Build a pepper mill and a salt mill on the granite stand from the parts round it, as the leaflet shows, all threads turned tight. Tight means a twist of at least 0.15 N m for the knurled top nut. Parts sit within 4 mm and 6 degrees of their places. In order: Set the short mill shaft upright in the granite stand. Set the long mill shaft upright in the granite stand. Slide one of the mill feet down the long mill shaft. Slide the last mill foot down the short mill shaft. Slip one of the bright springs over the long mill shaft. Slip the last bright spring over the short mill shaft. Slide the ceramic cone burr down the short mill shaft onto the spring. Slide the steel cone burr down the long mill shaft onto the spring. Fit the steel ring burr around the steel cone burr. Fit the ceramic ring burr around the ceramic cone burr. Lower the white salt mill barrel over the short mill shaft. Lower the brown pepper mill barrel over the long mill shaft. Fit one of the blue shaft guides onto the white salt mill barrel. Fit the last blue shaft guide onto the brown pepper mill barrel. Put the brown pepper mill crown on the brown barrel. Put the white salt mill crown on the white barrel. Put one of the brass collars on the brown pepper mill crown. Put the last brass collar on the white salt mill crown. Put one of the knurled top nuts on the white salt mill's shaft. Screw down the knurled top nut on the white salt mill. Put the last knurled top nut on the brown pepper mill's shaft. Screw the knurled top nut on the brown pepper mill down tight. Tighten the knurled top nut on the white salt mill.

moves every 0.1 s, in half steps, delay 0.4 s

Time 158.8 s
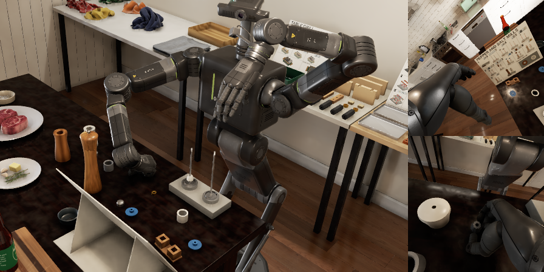C533 R452770602477591535584500555019t518523606i517570607m507544574r490540566l478538559e428697635 L526646512500600500568500573096t515512623i521394624m504394625r487393622l472396602e616618549

Ri501495500
Ri501495500
R501500504i500495500
Rt500502500i499500500
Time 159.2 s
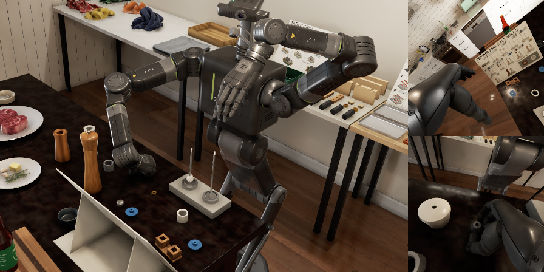C533 R452770601477591535584500555015t518525607i517568608m507544574r490540566l478538559e428697635 L526646512500600500568500573096t515512623i521394624m504394625r487393622l472396602e616618549

Rt499500499i500499499
Rt500503498i501497498m500500498r500500498l501501499
Rt500505498i501493497m500500497r500500497l501501497
Rm500500497
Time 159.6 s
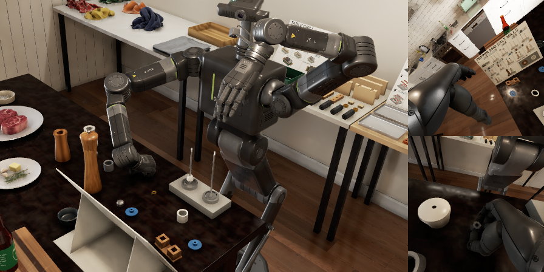C533 R452770601477591535584500555011t518527607i518563608m507544574r490540566l478538559e428697635 L526646512500600500568500573096t515512623i521394624m504394625r487393622l472396602e616618549

R501490502i501495498m500500497r500500497l501500497
R501480502t500502499m500500497r500500497
R506464498498506501500t500501499i501496499m500500497l500500498
R512454492500514500500m500500497r500501498l500501498e493474505
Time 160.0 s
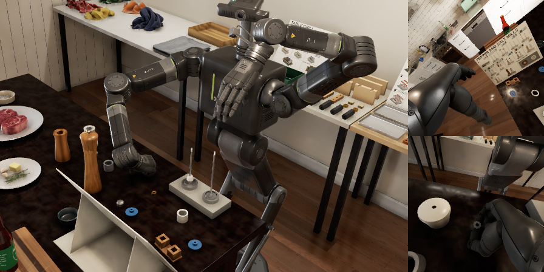C533 R452770602477591536584500555009t518529606i518563607m507544572r490540563l479539557e428697635 L525646512500600500568500573096t515512623i521394624m504394625r487393622l472396602e616618549

R523438481500526500500m500500497e494468500
R529424475500534500500l500501499
R534416471500538500500
R534414471500540500500
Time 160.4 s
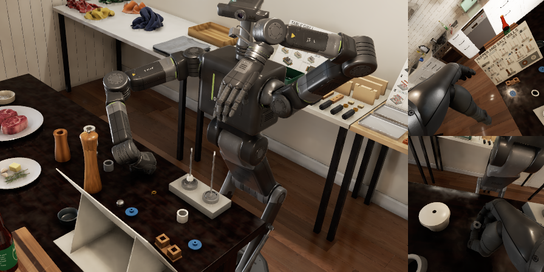C533 R454764601478591536586500551009t518529606i518563608m507544567r490541560l479540554e427694636 L525646512500600500568500573096t515512623i521394624m504394625r487393622l472396602e616618549

R534416471500542500500e493464509
R535418473499542498500r499501499e493462509
R535424473499542498500
R536428470499542498500
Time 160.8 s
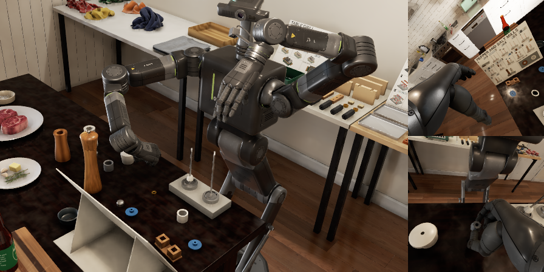C533 R460750596486591540595501532009t518529606i518563608m507544566r490541559l479541553e426689636 L525646512500600500568500573096t515512623i521394624m504394625r487393622l472396602e616618549

R540430469500540500500
R545434465500538500500
R553434458500540500500e504464492 Le500500500
R561436451499540498500e509462482
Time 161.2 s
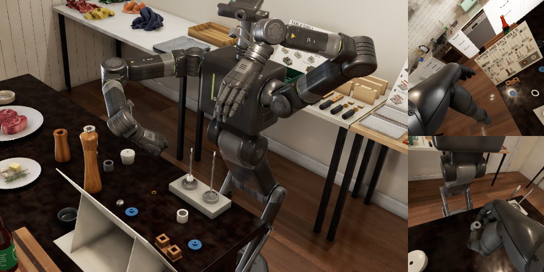C533 R468733589500591542600500499009t518529606i518563608m507544565r490542558l479541553e424681639 L525646512500600500568500573096t515512623i521394624m504394625r487393622l472396602e616618549

R565438450499540498500
R564446452499540498500t500502499i500495498
R561456456500540500500t500503499m500501499r500501499l500501499
R555464458498540501500t500504498i501494497m500501498r500501498e511466488
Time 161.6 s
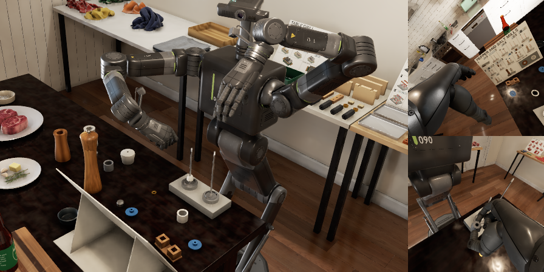C533 R479720580512591541596500471009t518529606i518563608m507544565r490542558l479541553e425674637 L525646512500600500568500573096t515512623i521394624m504394625r487393622l472396602e616618549

R558468454498540501500i501493497l500501499e515462482
R561474451499538498500t500505498i501492496l500500499e517468477
R571482448499538498500m500500499r500500499e524470466
R575492442498538501500e532464459
